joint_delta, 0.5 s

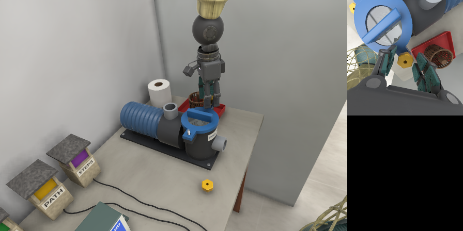R joints 137 27 -23 123 -20 -9 -8, 499 -509 191, -1 0 -100, -11 -99 0, 51. Torso joints 819. Base. Camera 737 41 596, -15 -77 -62, -96 27 -11

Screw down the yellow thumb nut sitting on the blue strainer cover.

R523550524500201465151500 B500500500
